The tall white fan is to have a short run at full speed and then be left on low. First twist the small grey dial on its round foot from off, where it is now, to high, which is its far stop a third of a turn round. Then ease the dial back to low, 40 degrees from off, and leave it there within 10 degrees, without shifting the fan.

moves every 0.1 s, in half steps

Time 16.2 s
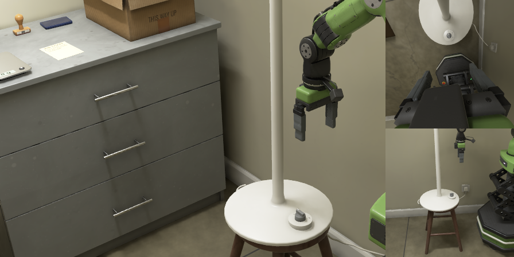C529 R561711611500600500583500556094e590608572

R503498500500500500460
R499516504500500500460
R495542514500500500460
R491572523500502500460
R488594531500502500466
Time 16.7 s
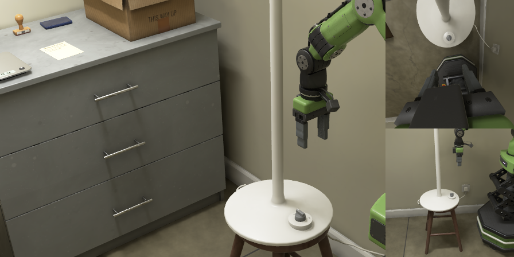C529 R560722615501600500584500555054e587614577

R490604532
R489608529
R490608527502502501500
R489608526
R490608525
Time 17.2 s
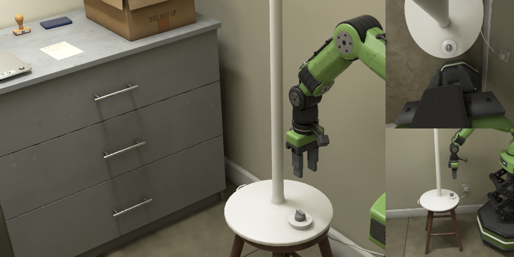C529 R556750623501600499584500554040e580638588

R492610521
R493602517500502503500
R495586514
R496566509
R498548506
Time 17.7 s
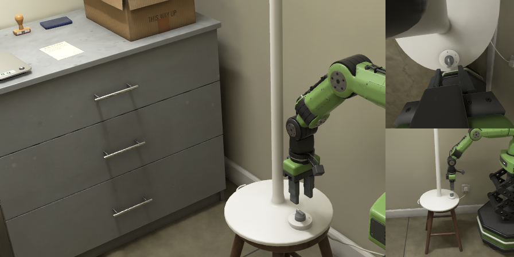C529 R555773626500600499585500553040e579663592

R498528503
R499512502
R500502500
hold
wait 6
R503496500
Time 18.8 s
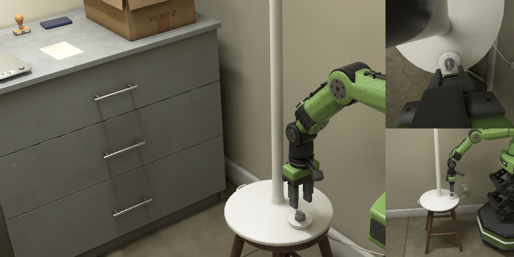C529 R555776627500600500585500553040e579668592

hold
hold
R501500498
R501516498500502500500
R500534497
R500540497502502501500
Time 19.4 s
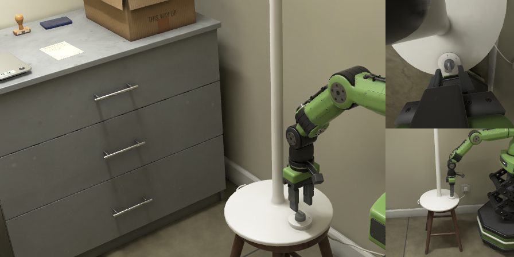C529 R555780627500600499585500553040e579672592

R500532500502502501460
R503518500
R503506500
hold
R500498500
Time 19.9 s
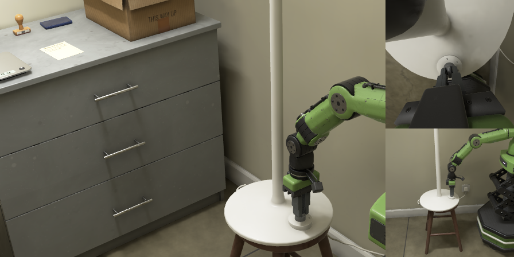C529 R554785626499600500585501552009e579677591

hold
hold
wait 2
R502498501500524500500
R502498501500550500500
R502498501500580500500
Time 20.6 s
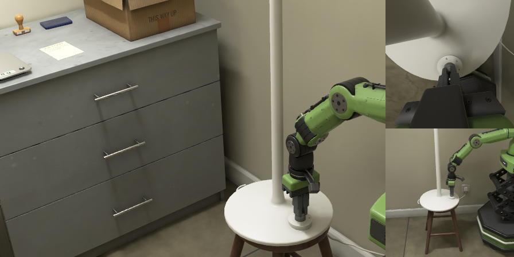C529 R554785626500600500593500537009e580677591

R502498501500600500500
R502498501499608502500
R502498501499610502500
R502498501499610502500
R504498501499610502500
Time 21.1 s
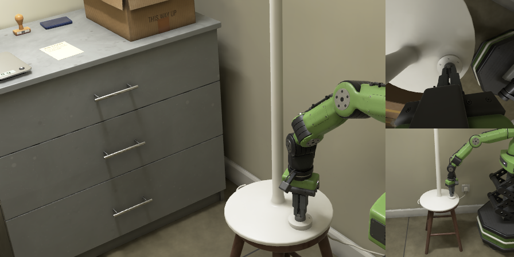C529 R554785626500600500585500448009e582679592

R504498501499610502500
R504498501499608502500
R504498501499592502500
R504498501499570502500
R506498499499546502500
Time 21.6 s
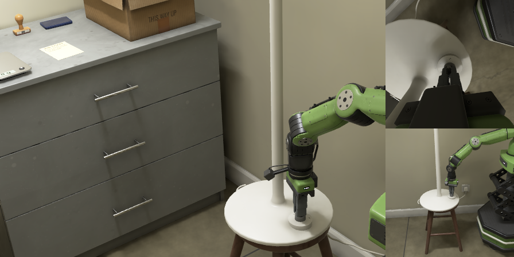C529 R554785627500600500518500402009e583683592

R506498499500530503500
R506498499500516503500
R506498499499508502500
hold
R506498499499502502500
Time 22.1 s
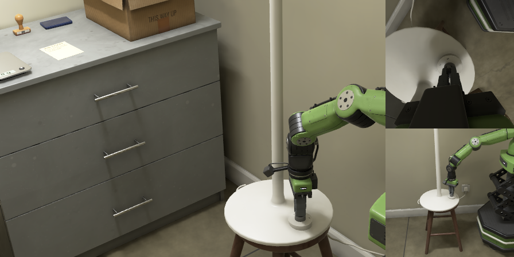C529 R554785627500600500503500400009e584683592

hold
hold
hold
R506498499499484502500
R506498499499462502500
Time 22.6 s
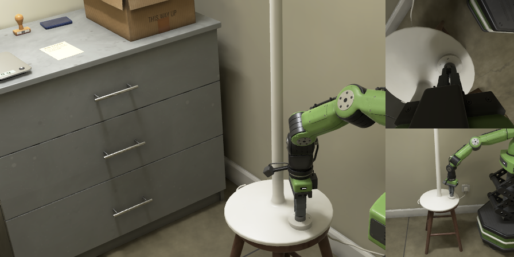C529 R554785627500600500506500400009e584683592

R506498499502436501500
R506498499502420501500
R506498499500412500500
R504498501500410500500
R504498501500410500500
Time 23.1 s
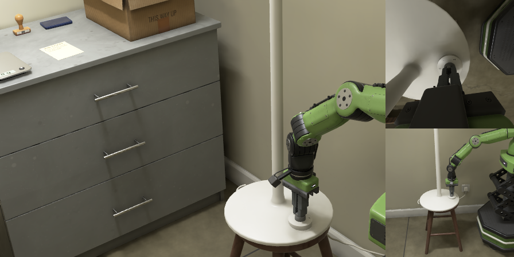C529 R554785626499600500567500426009e583680593

R504498501500414500500
R504498501502422501500
R504498501502436501500
R504498501502454501500
R504498501501470498500
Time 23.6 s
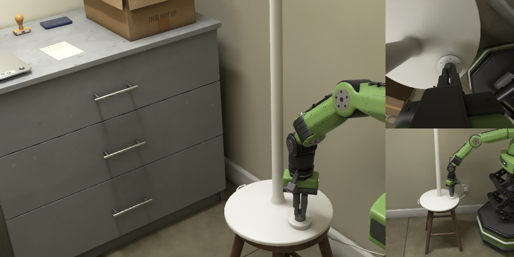C529 R554785626499600500597501478009e582678592

R504498501501484498500
hold
hold
R504498501502498501513
hold
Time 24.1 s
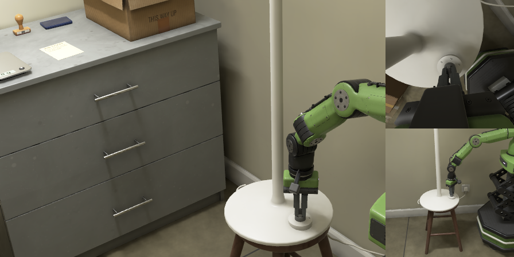C529 R554785626499600500599501485009e581678592

hold
R503498500501500498500
hold
hold
R502498501500500500540
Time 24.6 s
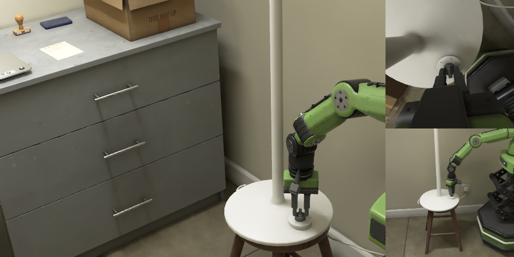C529 R554785626500600500599500485022e581678592

R503484500500500500540
R501462498500500500540
R503436495502500501540
R508420489500500500532
R512410484
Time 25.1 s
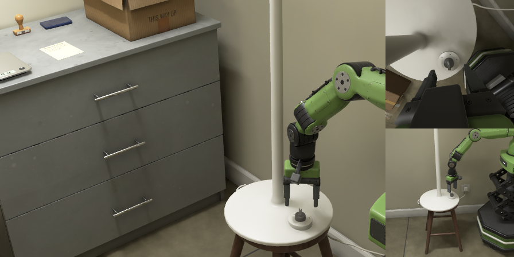C529 R555774626500600501599501485076e582665594

R515410479
R515426479
R513446482
R506468487
hold
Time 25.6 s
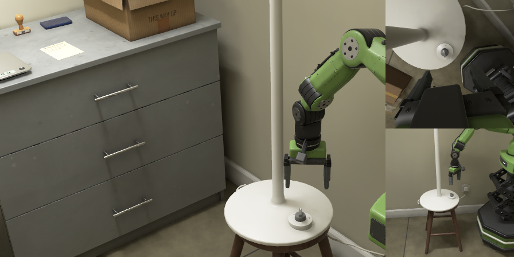C529 R558758621500600501599500485094e585647594

hold
hold
hold
hold
hold
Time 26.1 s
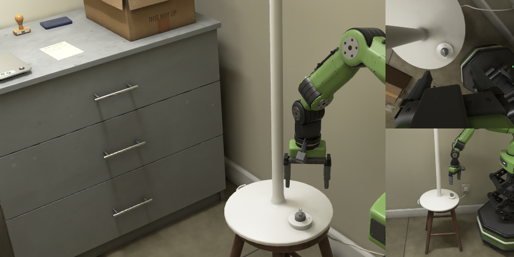C529 R558758621500600500599500485094e585647594

hold
hold
hold
hold
hold
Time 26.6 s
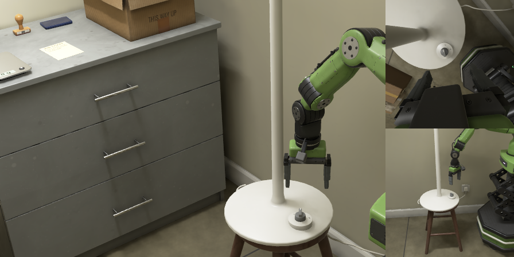C529 R558758621500600500599500485094e585647594

hold
hold
hold
hold
hold
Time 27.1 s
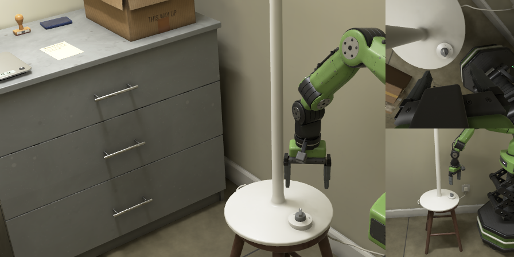C529 R558758621500600500599500485094e585647594

hold
hold
hold
hold
hold
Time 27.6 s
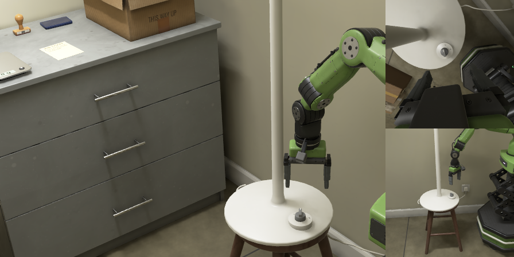C529 R558758621500600500599500485094e585647594

done
